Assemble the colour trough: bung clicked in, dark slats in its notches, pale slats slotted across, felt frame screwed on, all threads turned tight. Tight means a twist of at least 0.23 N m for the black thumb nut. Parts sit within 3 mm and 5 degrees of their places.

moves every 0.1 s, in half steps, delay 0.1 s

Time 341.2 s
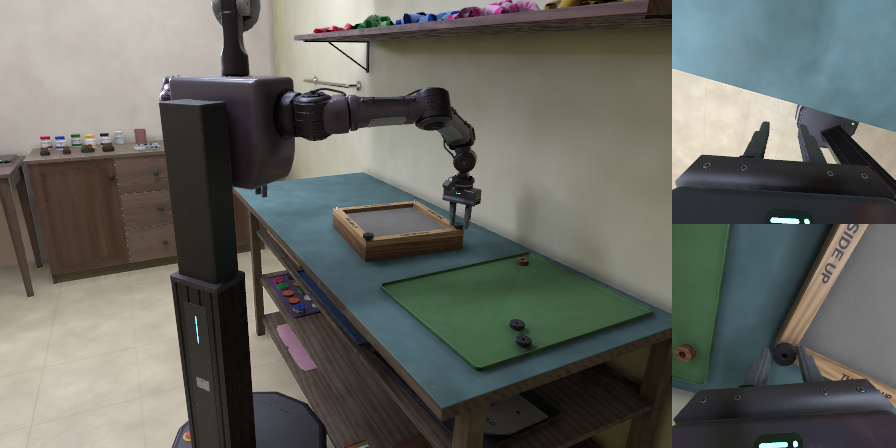C520 R601634613500600500423500564033e561534557 L430627680500600500558500419040e362531669

R498498498500590500500
R498498498500598500490
R498498498500598500490
R498498498500590500490
R496498498500556500500
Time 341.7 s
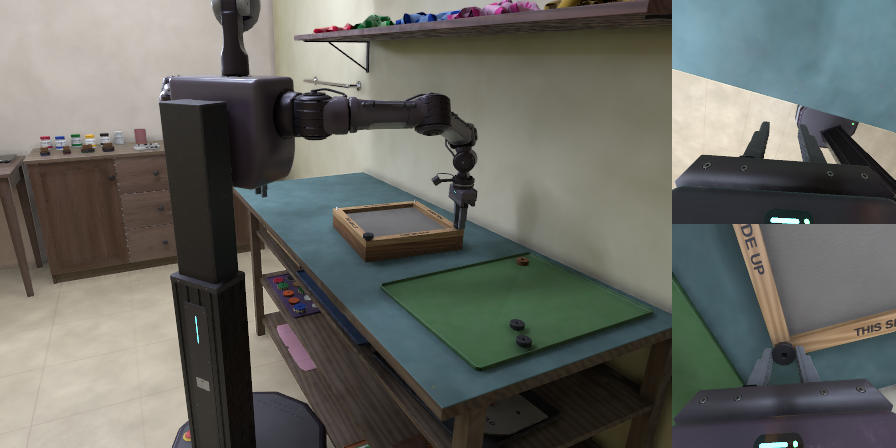C520 R601634613500600500495500600032e561537556 L430627680500600500558500419040e362531669

R496498498500522500500
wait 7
R496500498
hold
hold
R496500498500540500500
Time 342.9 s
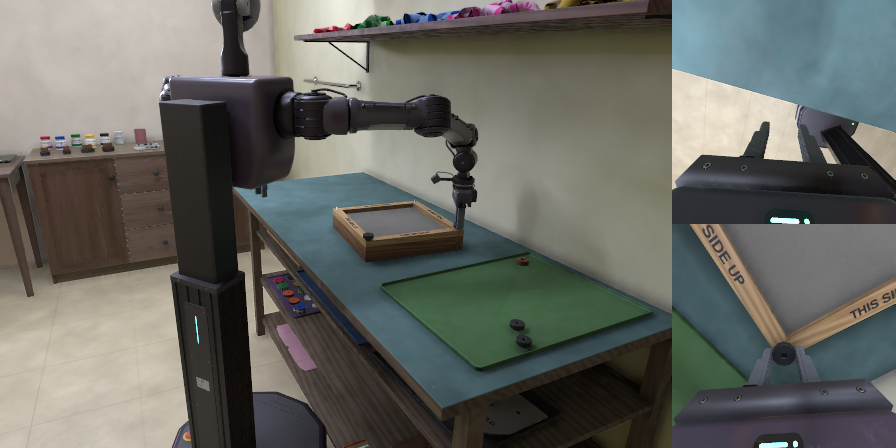C520 R601634613500600500512500599032e561538555 L430627680500600500558500419040e362531669

R496500498500582500500
R498500498500596500500e497506508
R498498498500476500500
hold
hold
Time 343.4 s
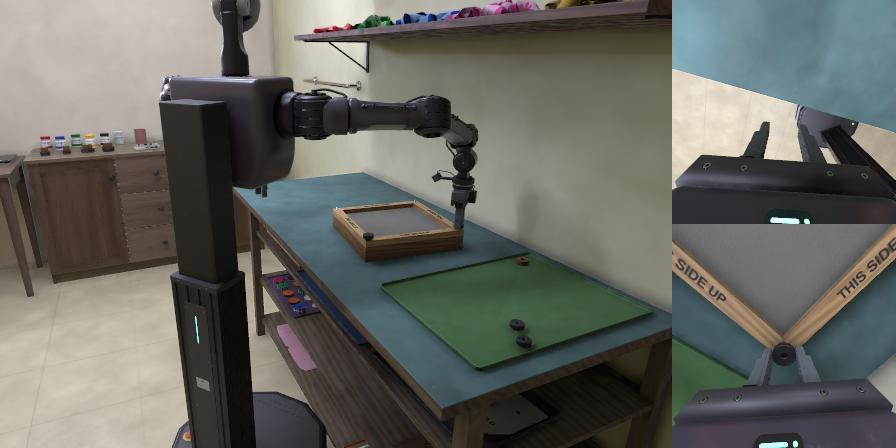C520 R601634613500600500541500591033e561538555 L430627680500600500558500419040e362531669

hold
hold
R496496498500512500500
R496496498500528500500
R496498498500536500500
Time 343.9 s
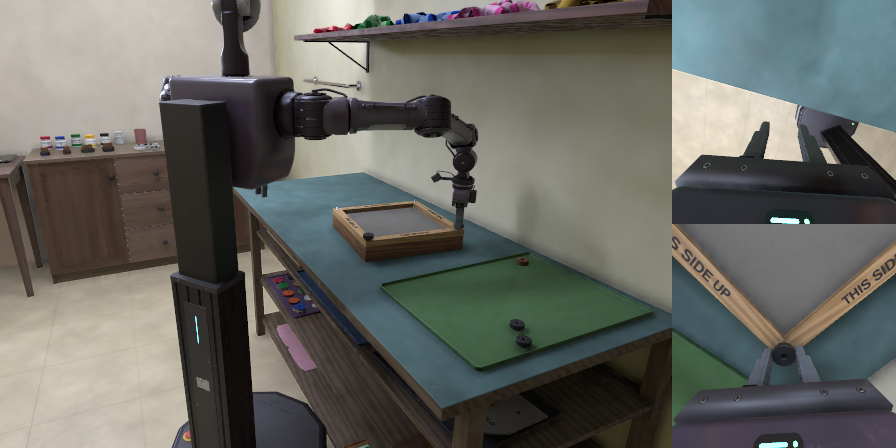C520 R601634613499600500536500593032e561538555 L430627680500600500558500419040e362531669

R498498498500534500500
R498498498500522500500
hold
hold
R498498498500518498500
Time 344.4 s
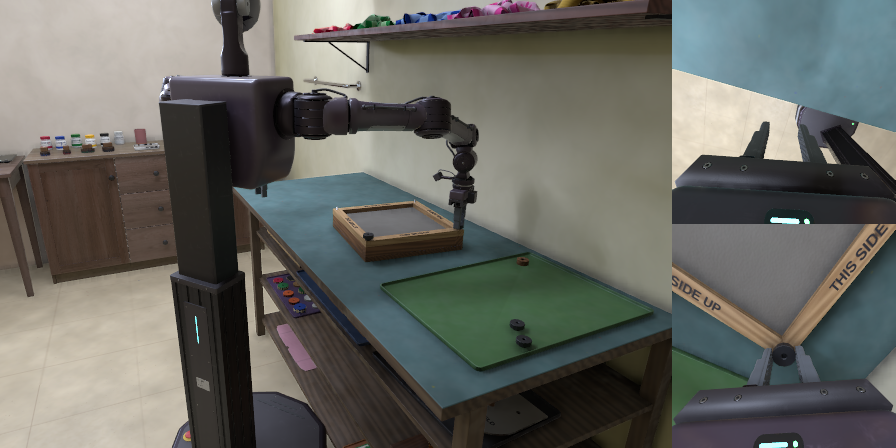C520 R601634613499600500553500585032e561539555 L430627680500600500558500419040e362531669

R498498498500534498500
R496498498500540500500
R496498498500538500510
R498498498500524500506
R498498498500510500500
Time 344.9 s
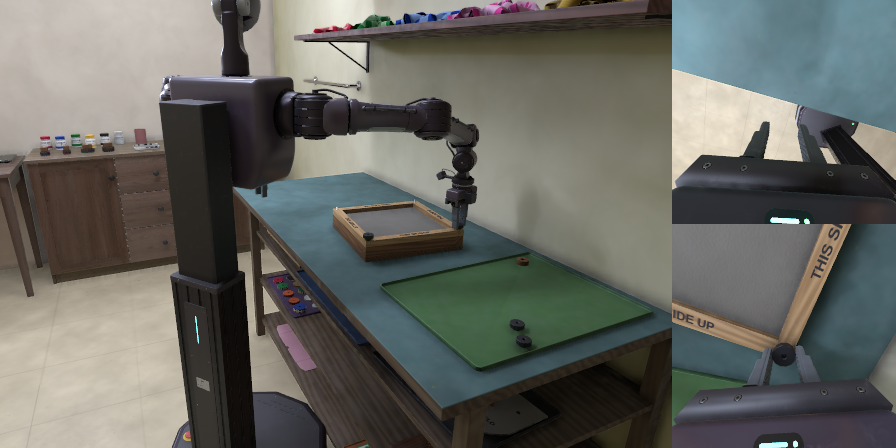C520 R601634613500600500572500569032e561540555 L430627680500600500558500419040e362531669

hold
hold
hold
R496496500
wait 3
R497482488500498500505
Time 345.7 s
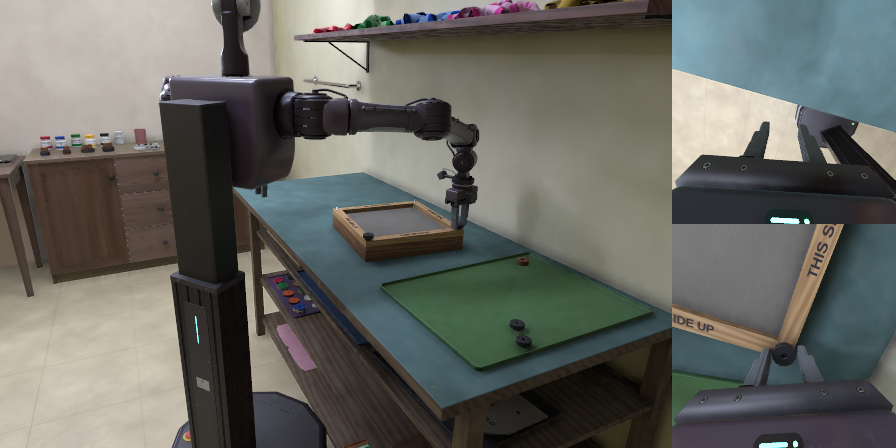C520 R601634613500600500575500566038e561540555 L430627680500600500558500419040e362531669

R498466472500496500500
R502468438500488500500
R503480402500474500500
R504492380500458500500
R505498370500444500500
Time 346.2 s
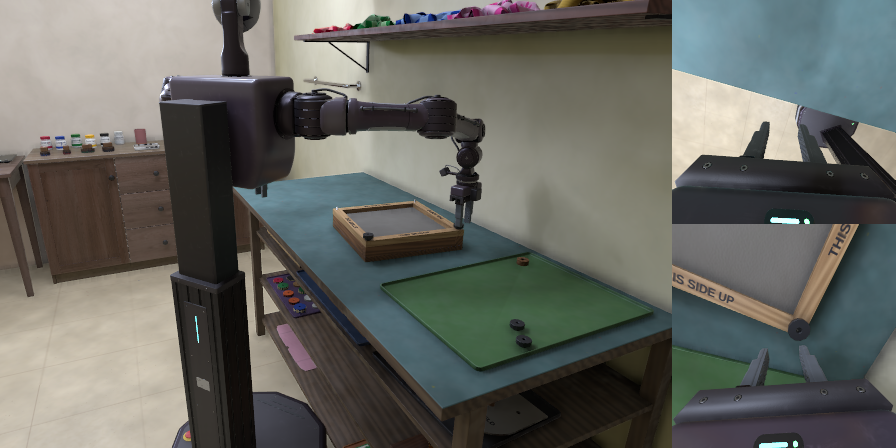C520 R602628600500600500568500573043e562538541 L430627680500600500558500419040e362531669

R505498368500438500500
R505498370500436500500
R503498370500436500500
R503498370500438500500
R505498368498438500500
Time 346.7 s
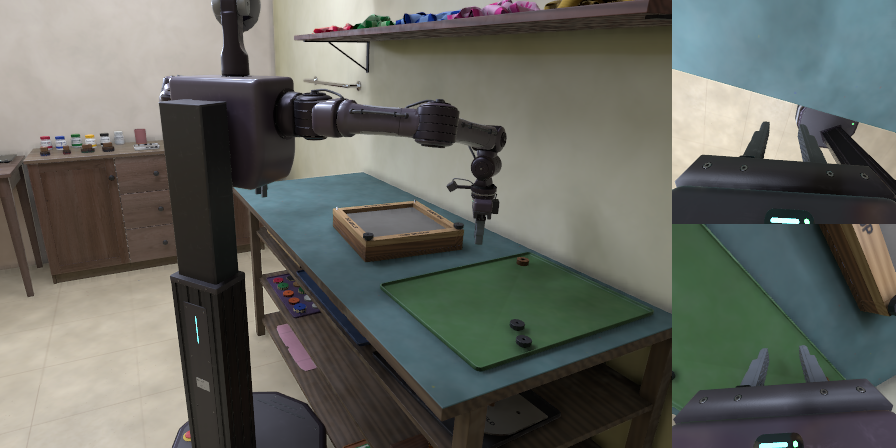C520 R604628564500600500517500599043e554538513 L430627680500600500558500419040e362531669

R505500368498436500500
R505500370500436500500
R505498370500436500500e465468460
R505496370500436498500
R505496370500438498500
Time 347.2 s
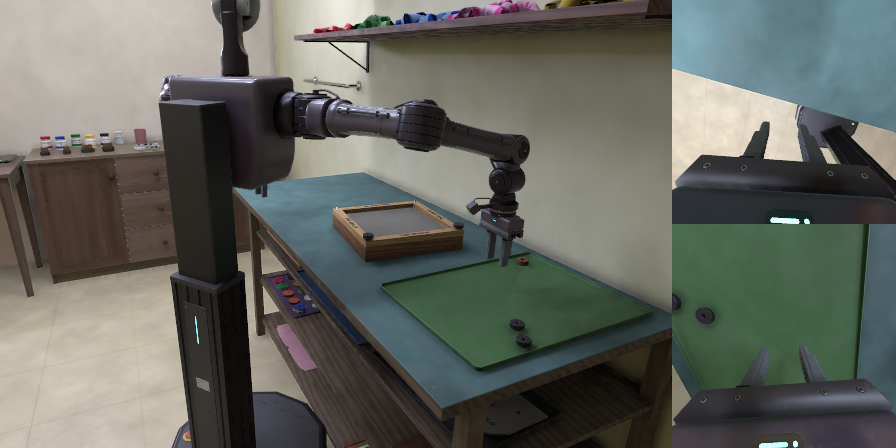C520 R605628527500600500458500591043e543535496 L430627680500600500558500419040e362531669

R507498370500444500500
R506506374500452500500
R505534402500470500500
R502560434500488498500
R500558468
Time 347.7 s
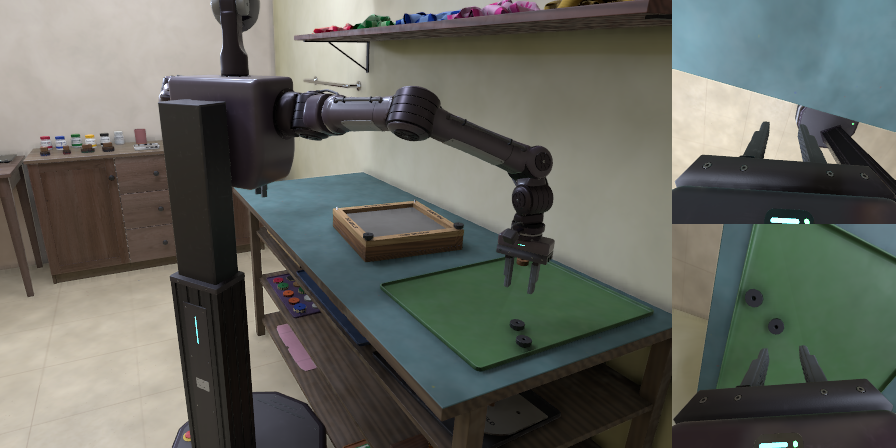C520 R607630496500600500423500564043e540530493 L430627680500600500558500419040e362531669

R497542490
R496522500
hold
hold
hold
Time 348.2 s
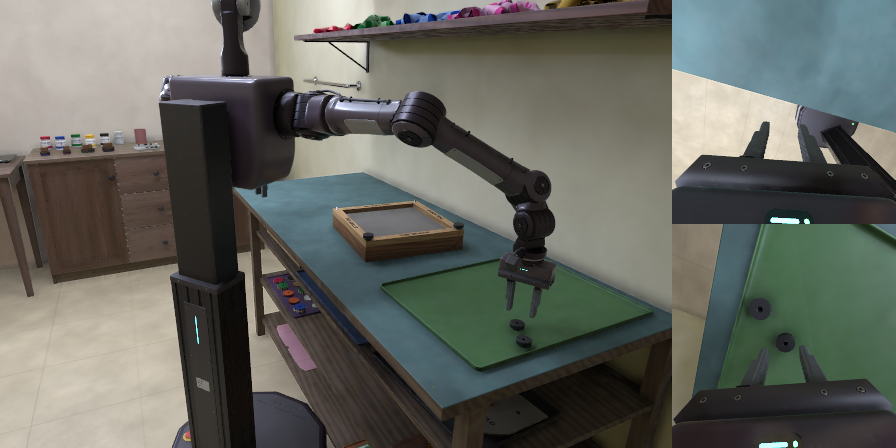C520 R608642490500600500421500561043e542532495 L430627680500600500558500419040e362531669

hold
hold
R498498502
R498498502
hold
hold
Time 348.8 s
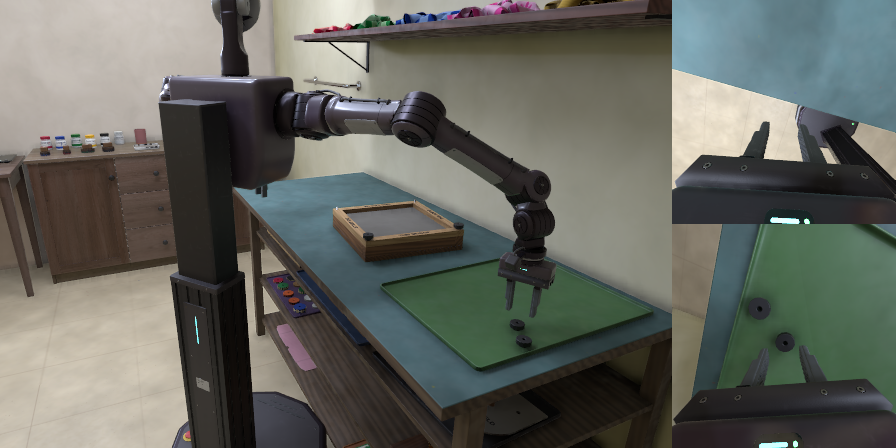C520 R608642490501600500421500561043e542533495 L430627680500600500558500419040e362531669

R496514498e506512506
R494530498e509516511
R496532500500498500500e511516513
R496528500
R496522500
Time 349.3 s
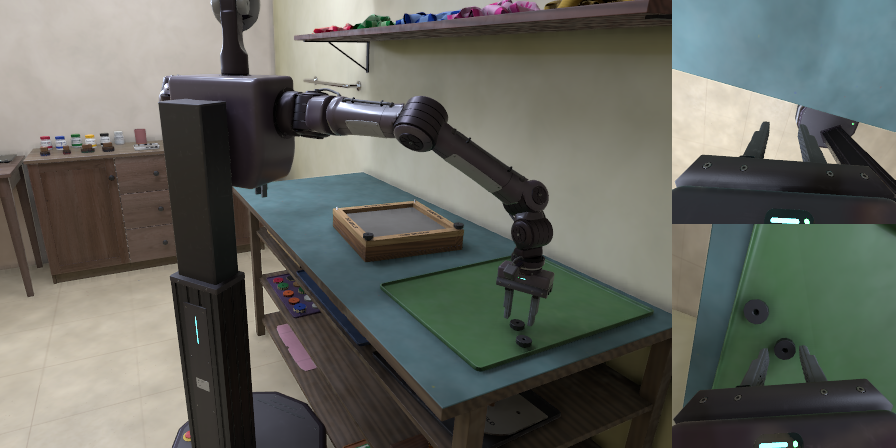C520 R607648490500600500421500561043e544535496 L430627680500600500558500419040e362531669

R496514498
R496508500
hold
hold
R498496500500500500460
R498496500500500500460
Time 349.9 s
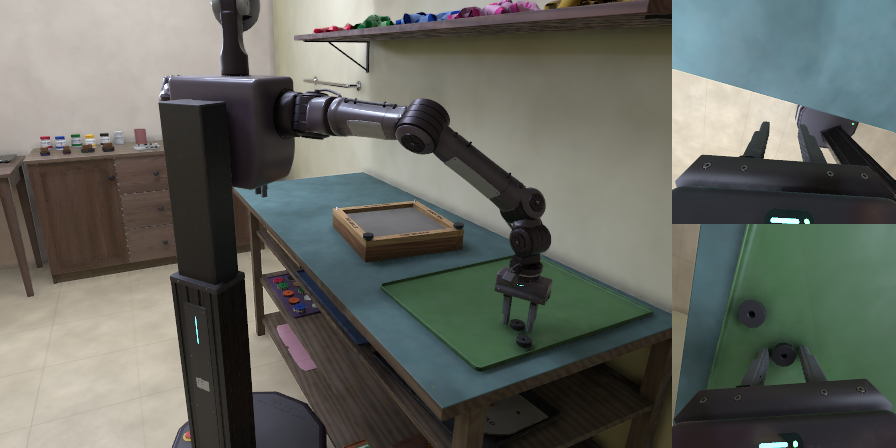C520 R607651490500600500421500561043e545536498 L430627680500600500558500419040e362531669

R498498500500500500460
hold
R498498498500500500490
R498498498500500500490
R496498500500500500490
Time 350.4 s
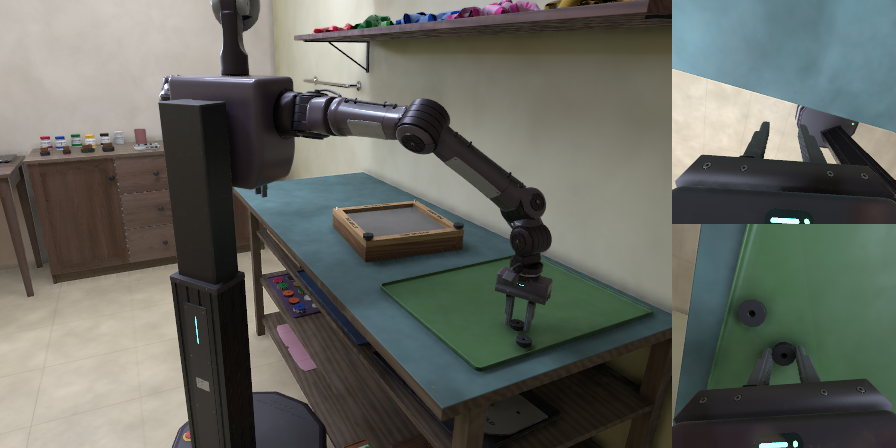C520 R607651490500600500421500561032e545537498 L430627680500600500558500419040e362531669

R496498500
hold
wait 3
R498478500
R498452500
R496422498
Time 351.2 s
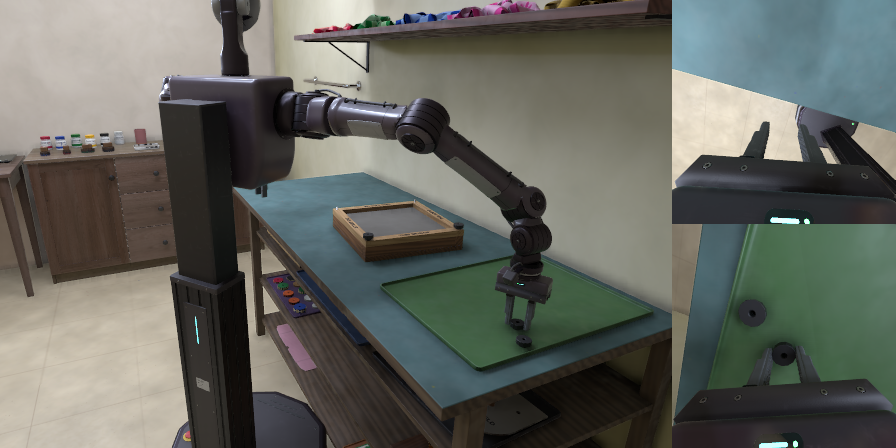C520 R607650490500600500421500561032e545536497 L430627680500600500558500419040e362531669

R491404507
R473410538500498500500
R453430573500492500500e458476465
R441462596500482500500e468490474
R435488610500472502500e481498485
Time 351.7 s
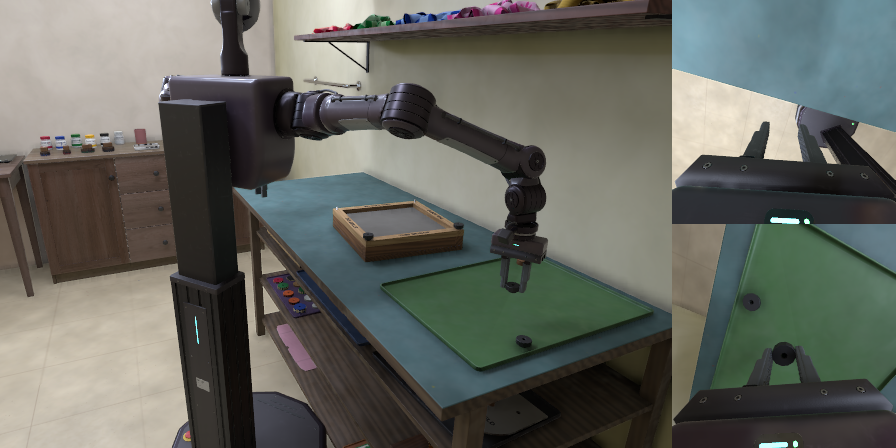C520 R604629495500600500420500560032e535527488 L430627680500600500558500419040e362531669

R432498616502462502500e490496493
R432500614502454500500
R430500612500450500500e510504507
R428498611500450502500e519510511
R430498614502452502500e531512522
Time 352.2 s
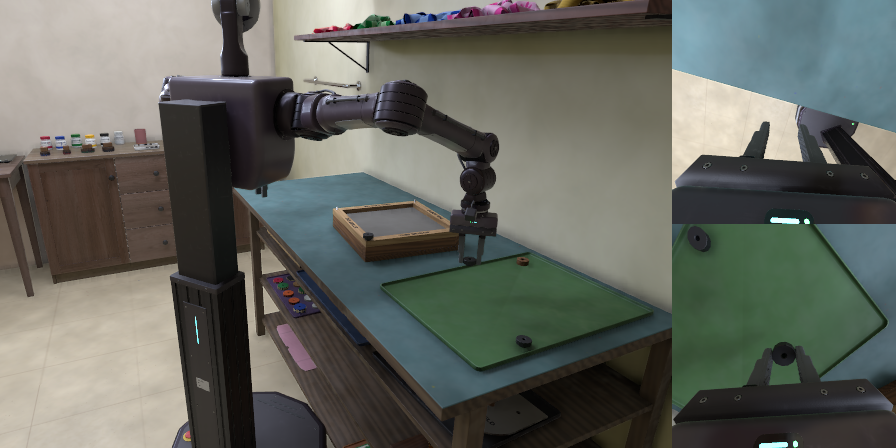C520 R584627529500600499403500525032e532527486 L430627680500600500558500419040e362531669

R432500614502452500500e538514531
R432500612500450500500e549518545
R430498612500450500500e555522554
R430498612500452500500e558526564
R432498612502452500500e561534578
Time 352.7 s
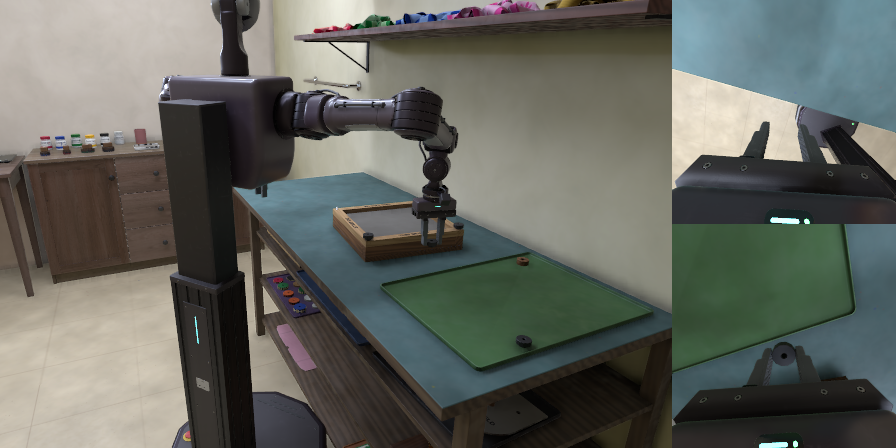C520 R566627561500600500403500477032e543531496 L430627680500600500558500419040e362531669

R430498612500452502500
R432498612500452500500
R432500612500450500500
R430498612502450500500
R430498614502452500500e525520636
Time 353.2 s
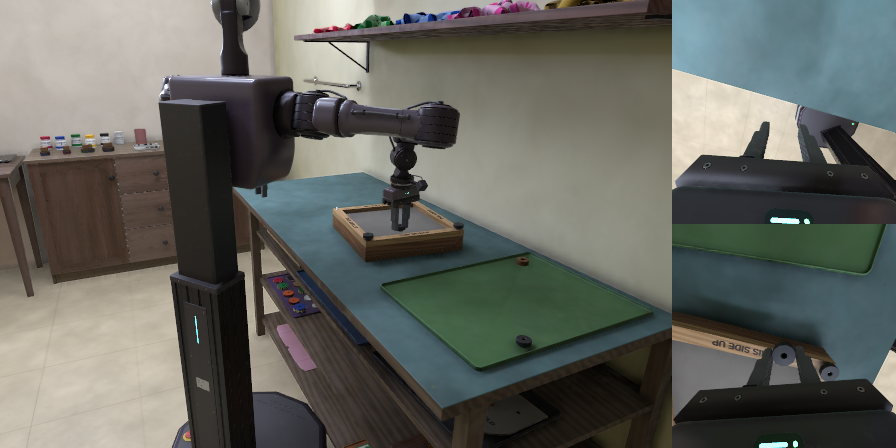C520 R548627592500600500424500435032e558540522 L430627680500600500558500419040e362531669

R430498612500452500500e514494647
R430498612500450500500e502470646
R430498612500450500500e484454647
R433496610502452500500e466442642
R433496610502452500500e451448635
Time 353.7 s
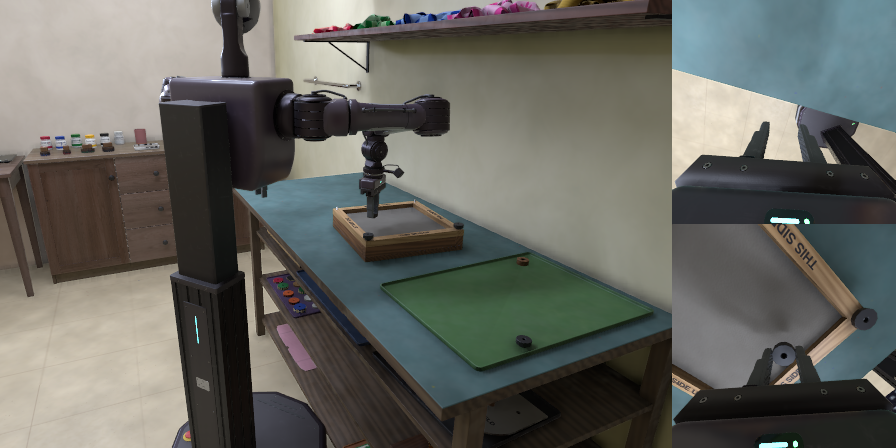C520 R529627624500600499462499408032e560537561 L430627680500600500558500419040e362532669

R435498610502458500500e440474624
R435498610500466500500
R437500600500476500500e425496603
R444504584502486500500e426488583
R462510560
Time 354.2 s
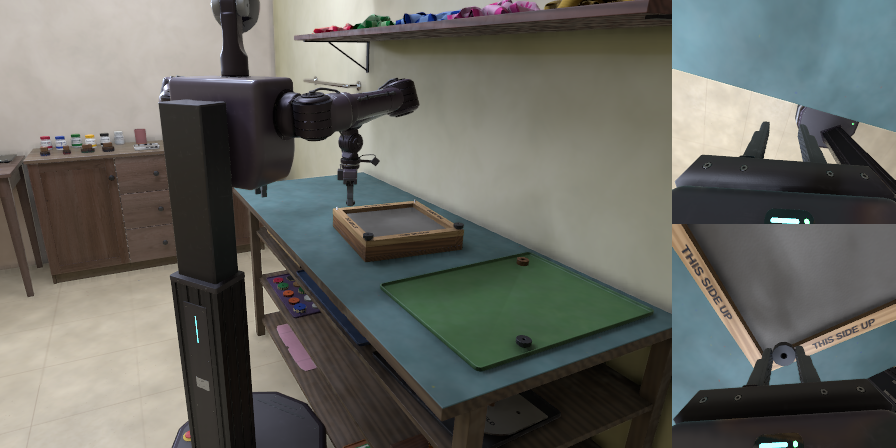C520 R512627655500600499497499400032e544529594 L429627680500600500558500419040e362531669

R478514533
R491510511
hold
hold
hold
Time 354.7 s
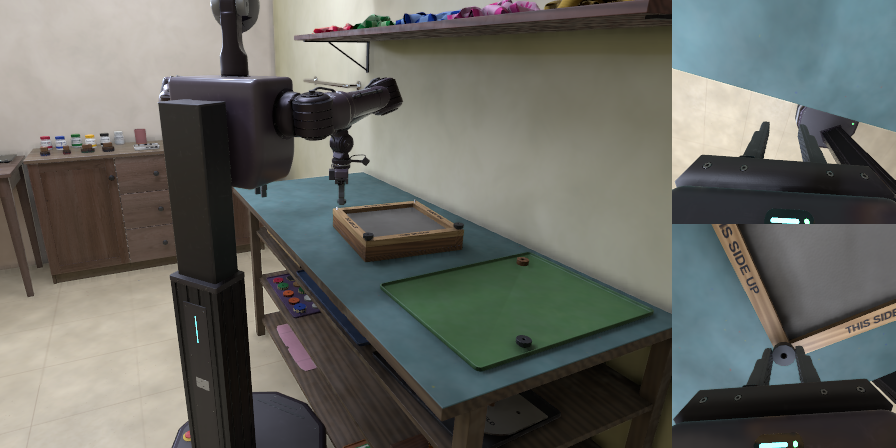C520 R506629664500600500499500400032e535530602 L429627680500600500558500419040e362531669

hold
hold
R502498496
R502498494
R502498494
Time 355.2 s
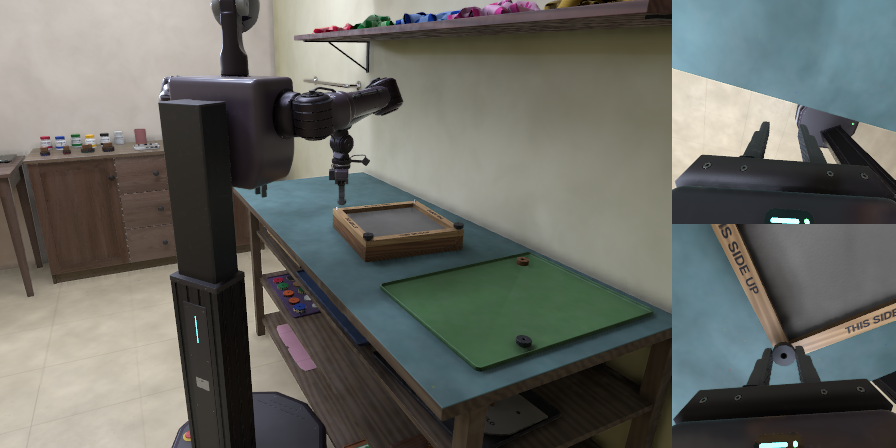C520 R506629664500600500499500400032e535530602 L429627680500600500558500419040e362531669

hold
hold
hold
R496500498
R490500497
R488500497
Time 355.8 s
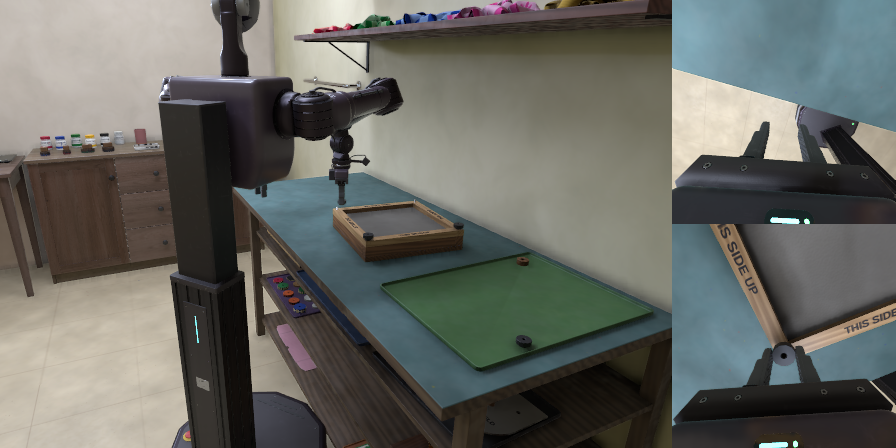C520 R505629664500600500499500400032e535530602 L429627680500600500558500419040e362531669

R490500497
R490502497
R490504497
R492504499
R492504499
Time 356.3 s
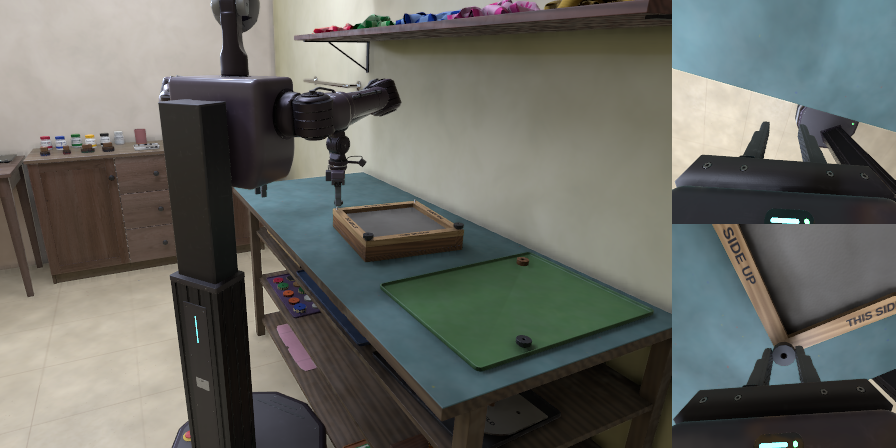C520 R502630664500600500499500400032e534530604 L429627680500600500558500419040e362531669

R496506498
R500508496
R502508496
R502508496
hold
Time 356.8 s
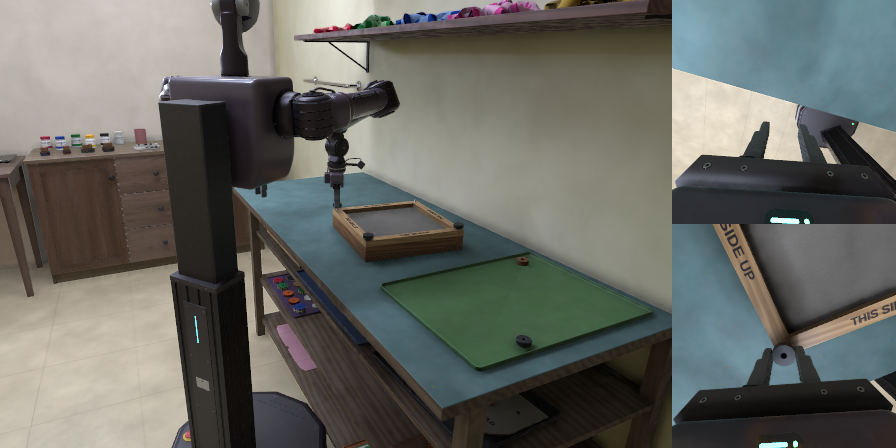C520 R502633664500600500499500400032e533532604 L429627680500600500558500419040e362531669

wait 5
R502498496
hold
hold
R502498496500546500505
R502498496500592500500
R502498496500608500500
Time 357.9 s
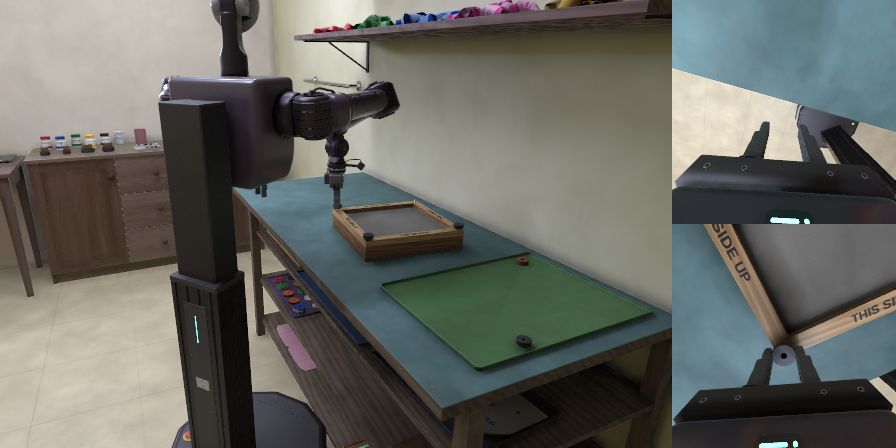C520 R502633664500600500485500401032e534533604 L429627680500600500558500419040e362531669

R502498496500610500500e500512502
R502498496500608500500e496496506
R502498496500608500500e496500504
R502498496500610500500e498504504
R502498496500610500500e498506504
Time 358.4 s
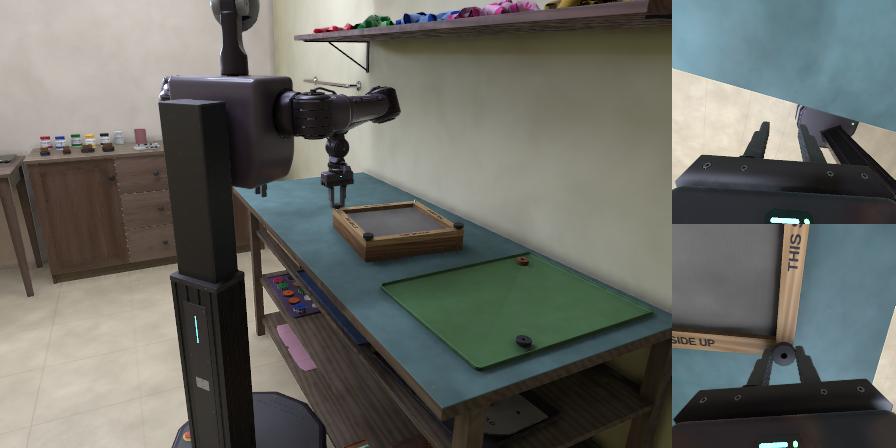C520 R502633664500600500407500463033e535536604 L429627680500600500558500419040e362531669

R502498496500608500500e496502504
R502498496500608500500e496502504
R502498496500608500500e496500504
R502498496500610500500e496496506
R502498496500610500500e496502502
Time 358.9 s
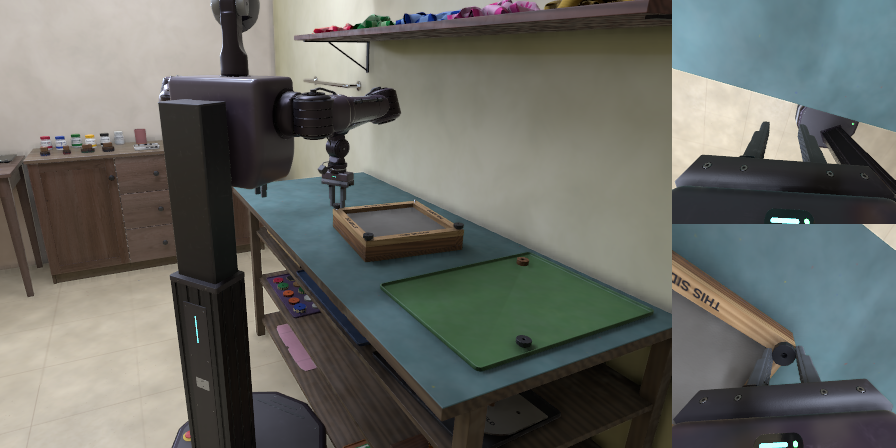C520 R502633664500600500415500553033e535536603 L429627680500600500558500419040e362531669

R502498496500608500500e498506504
R502498496500610500500e498504502 Le508502503
R502498496500610500500e496498504
R502498496500608500500e498502504
R502498496500608500500e498500502 Le506504502
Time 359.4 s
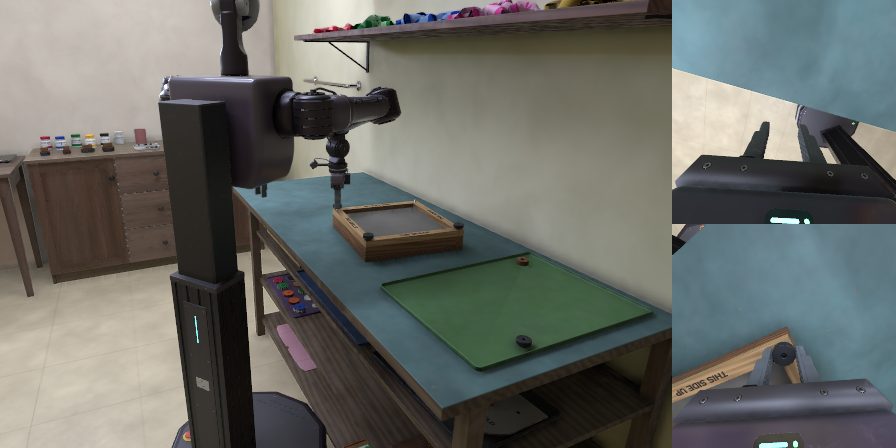C520 R502633664500600500504500600033e535536603 L429627680500600500558500419040e362531669

R502498496500610500500e498500504
R502498496500610500500e498502504
R502498496500608500500e498504502
R502498496500610500510e498504502
R502498496500610500506e498500504
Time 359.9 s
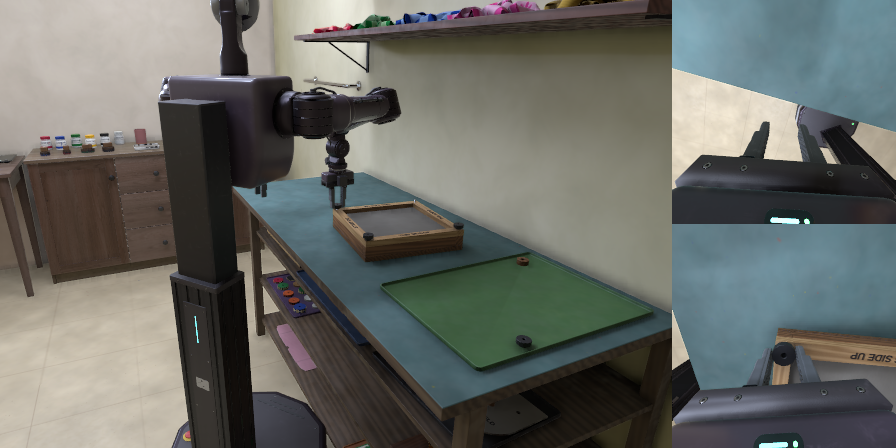C520 R502633664500600500593500538033e535537603 L429627680500600500558500419040e362531669

R502498496500594500500
R502496498500518500500e496496506
R500498500500438500500
R498496500500402500500e485472511
R498498498500396500500
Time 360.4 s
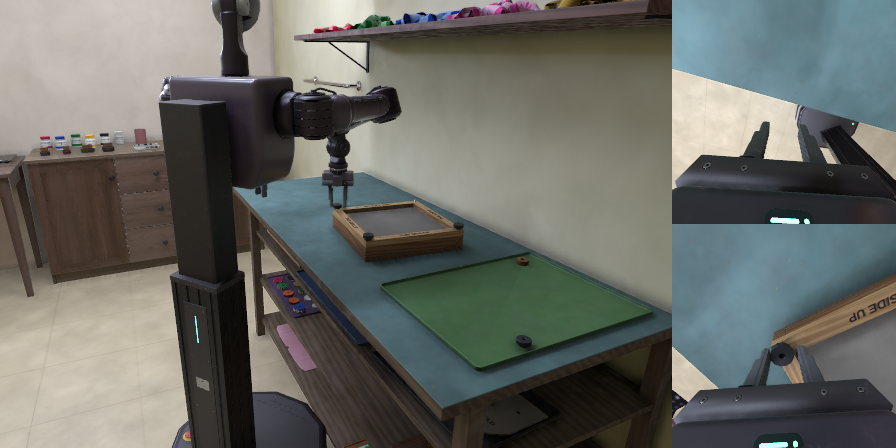C520 R503633664500600500600500502039e535535604 L430627680500600500558500419040e362531669

R498498496502394500500
R500498496502394500500
R502498496500396500500
R500500496500396500500
R500498498500396500500
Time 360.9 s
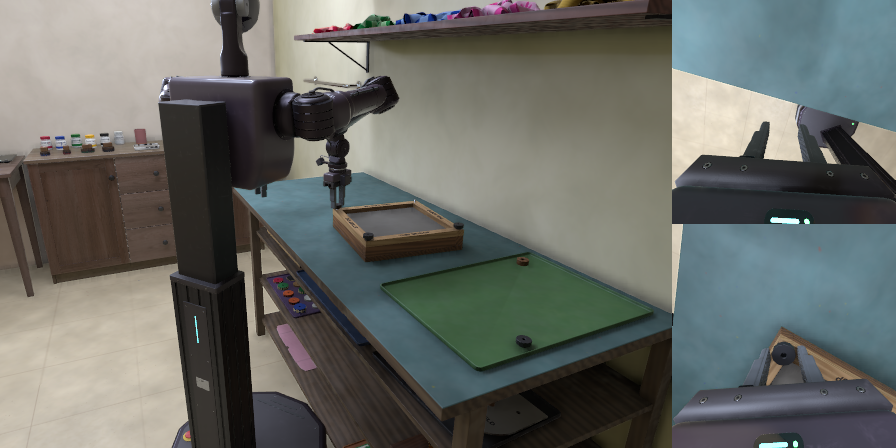C520 R502633664500600500552500585039e532528605 L429627680500600500558500419040e362532669

R500498498500396500500e479474511
R500498498500396500500e485482507
R500498496502396500500e494496504
R500500496500396500500e498504502
R502498496500394500500e496504504
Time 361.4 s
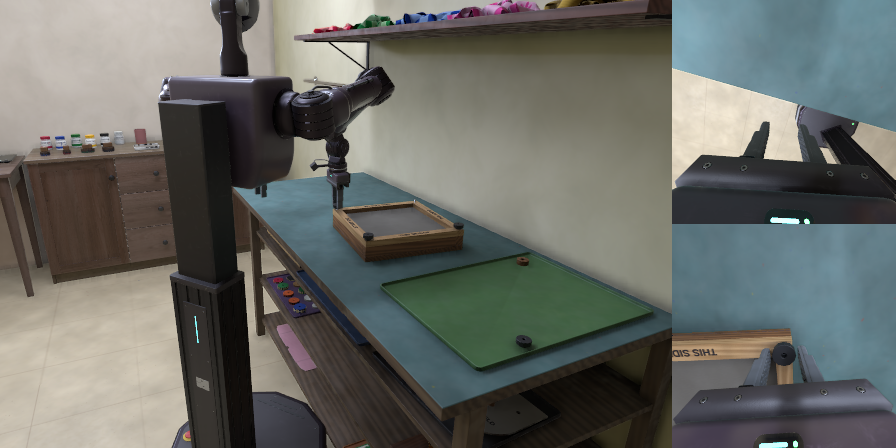C520 R502633664500600500466500594039e529523606 L429627680500600500558500419040e362531669

R500498498500396502500e498502502
R500498498500396502500e500506502
R500500496502396500500e500508502
R500500496502396500500e494498504
R502498496500396500500e494498504
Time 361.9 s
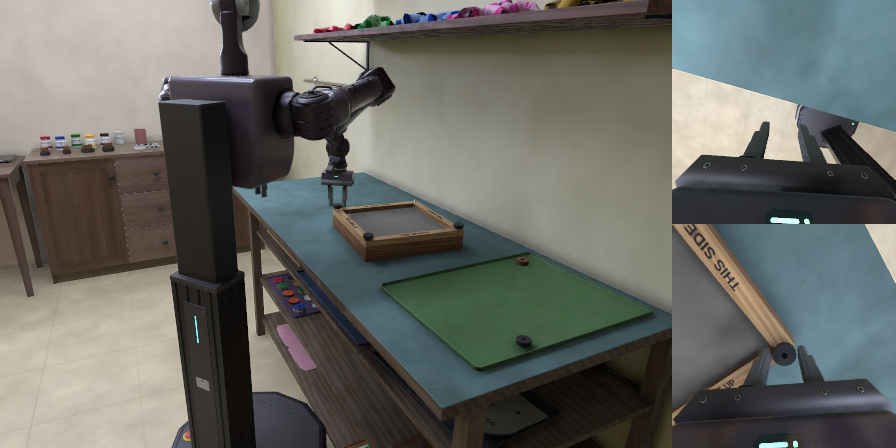C520 R502633664500600500401500512039e529523606 L429627680500600500558500419040e362531669

R500496498500394500500e500508502
R500498496500396500500e500508502
R502500496500396500500e496502504
R500500498500396500500e496502504
R500498498502396500490e496502504
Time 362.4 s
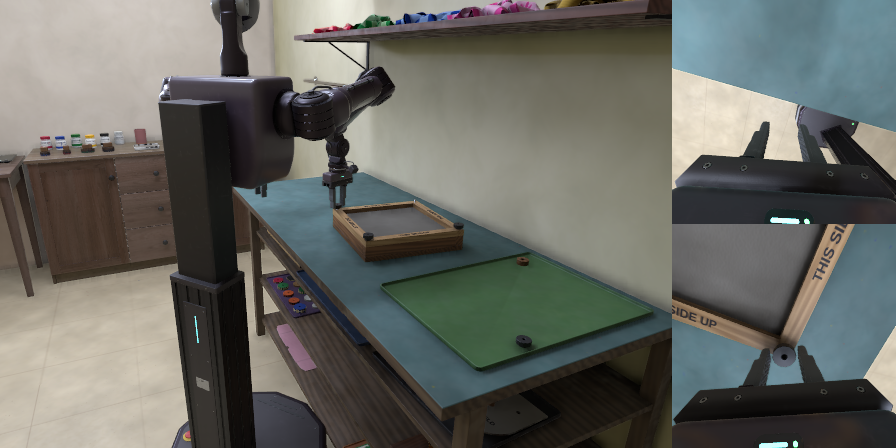C520 R502633664500600500429500430039e529523606 L429627680500600500558500419040e362531669

R500498496500396500500e498502502
R500498496500402500500
R500500498500440502500
R500498496500480500500
hold
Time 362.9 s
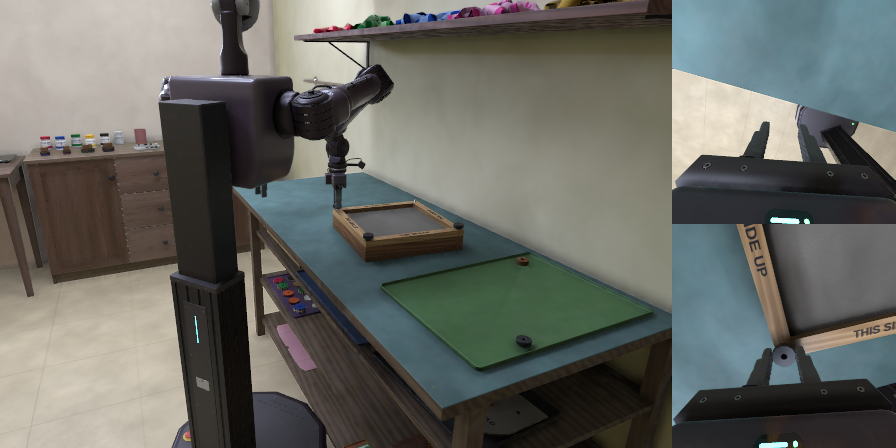C520 R502633664500600500517500401033e528521606 L429627680500600500558500419040e362531669

R500498496500500500495
hold
hold
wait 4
R498498496500546500500
R498498496500590500500
